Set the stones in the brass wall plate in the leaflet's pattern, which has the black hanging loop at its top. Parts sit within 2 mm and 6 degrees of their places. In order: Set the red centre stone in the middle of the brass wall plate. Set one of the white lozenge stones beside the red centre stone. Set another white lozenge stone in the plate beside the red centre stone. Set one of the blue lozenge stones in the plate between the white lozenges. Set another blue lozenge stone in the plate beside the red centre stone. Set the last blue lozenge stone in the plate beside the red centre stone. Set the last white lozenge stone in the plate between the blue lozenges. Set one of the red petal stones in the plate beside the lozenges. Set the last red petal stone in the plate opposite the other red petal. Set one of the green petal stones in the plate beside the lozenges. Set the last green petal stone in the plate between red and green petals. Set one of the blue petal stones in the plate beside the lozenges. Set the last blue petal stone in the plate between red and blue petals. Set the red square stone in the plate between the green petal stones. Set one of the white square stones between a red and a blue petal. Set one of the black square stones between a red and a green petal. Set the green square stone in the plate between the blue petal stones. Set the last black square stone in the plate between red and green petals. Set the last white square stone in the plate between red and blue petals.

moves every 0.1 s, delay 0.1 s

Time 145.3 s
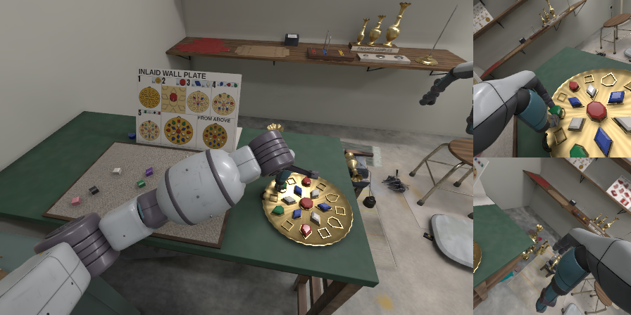C542 R639570380500600500488500599119t521487652i530630654m506630655e674534246 L536631371504600503468504405008t521462653i523423655m509445579e421608305

hold
L500502501500501499500
L500505502
L500506502499500499500
L500506501
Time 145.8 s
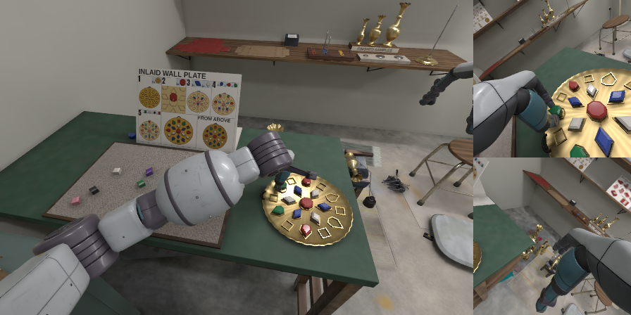C542 R639570380500600500488500599119t521487652i530630654m506630655e674534246 L536632372505600503468504405008t521462653i523423655m509445579e421608304

L500505500500500499500
L500504500
L500503500
Lt501492498i501508497
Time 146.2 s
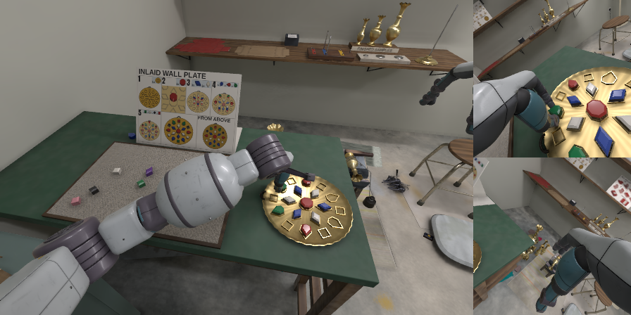C542 R639570380500600500488500599119t521487652i530630654m506630655e674534246 L536634372506600503468504405008t521462653i523423655m509445579e420609303

Lt500497499i500503499
L500501500t500501500i500499500
hold
Lt500501500i500499500
